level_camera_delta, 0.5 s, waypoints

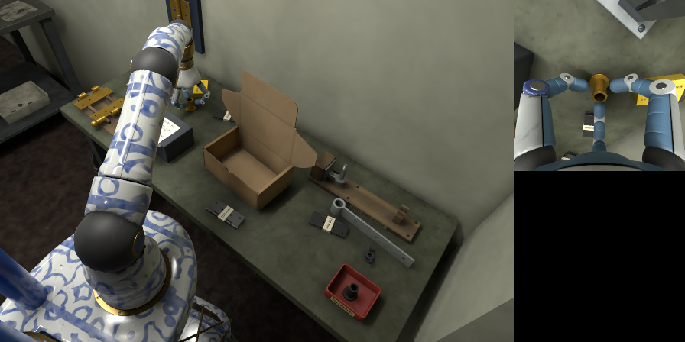R -194 783 916, 0 100 1, 59 -1 80, 35, tips 0 -26 132, 22 13 132, -22 13 132. Base. Camera 810, 3 78 63, 100 -4 0

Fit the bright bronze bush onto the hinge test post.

R500500500500500500486t500507500i493497500m507496500 B500500500
